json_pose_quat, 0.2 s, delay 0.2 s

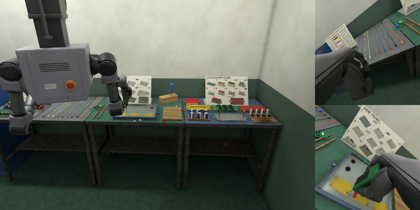R 568 -323 968, 0 0 -100, 95 -30 1, 35, tips 16 21 124, 23 71 125, 5 72 125, -13 69 121, -32 65 109. L 461 309 1007, 0 0 -100, -100 0 0, 9, tips 15 -30 108, 22 -63 110, 5 -44 74, -11 -40 66, -27 -38 59. Base. Camera -1051 -267 1599, 90 -19 -40, -21 -98 -1
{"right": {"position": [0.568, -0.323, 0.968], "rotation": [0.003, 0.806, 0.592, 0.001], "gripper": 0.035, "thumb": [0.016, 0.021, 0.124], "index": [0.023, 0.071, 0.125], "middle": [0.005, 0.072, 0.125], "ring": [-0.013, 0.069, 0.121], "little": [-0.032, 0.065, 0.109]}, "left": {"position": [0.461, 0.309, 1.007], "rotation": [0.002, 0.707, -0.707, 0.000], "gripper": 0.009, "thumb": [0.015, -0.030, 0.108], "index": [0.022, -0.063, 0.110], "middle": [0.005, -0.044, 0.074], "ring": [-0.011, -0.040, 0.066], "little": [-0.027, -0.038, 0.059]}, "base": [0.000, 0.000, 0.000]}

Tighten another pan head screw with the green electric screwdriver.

{"right": {"position": [0.567, -0.321, 0.963], "rotation": [0.000, 0.808, 0.589, -0.003], "gripper": 0.020, "thumb": [0.020, 0.065, 0.105], "index": [0.021, 0.045, 0.116], "middle": [0.005, 0.056, 0.120], "ring": [-0.013, 0.064, 0.120]}, "left": {"position": [0.460, 0.310, 1.007], "thumb": [0.015, -0.029, 0.108], "index": [0.023, -0.062, 0.110], "little": [-0.027, -0.037, 0.059]}}
